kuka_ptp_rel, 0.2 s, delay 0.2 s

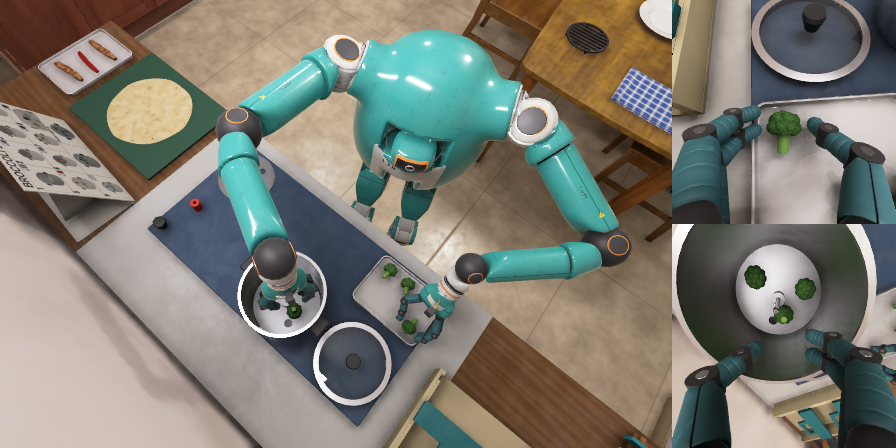R joints 102 49 -72 70 -84 90 90, 594 -154 203, 7 7 -100, -70 72 0, 47, tips 0 -33 146, 12 32 147, -12 32 146. L joints 65 64 -66 118 -139 55 -38, 524 146 48, 57 -28 -77, -47 -88 -2, 50, tips 0 34 146, 12 -33 146, -12 -33 147. Torso joints 466. Base. Camera 731 -32 1028, -39 -10 -92, -33 94 4

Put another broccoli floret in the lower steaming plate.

R: PTP_REL {A1 -0.52, A2 -0.09, A3 -0.17, A4 0.21, A5 -0.28, A6 -0.57, A7 0.13}
R: GRIP(47.3)
L: PTP_REL {A1 0.02, A2 -0.05, A3 -0.01, A4 -0.01, A5 -0.01, A6 0.05, A7 0.01}
L: GRIP(50.9)
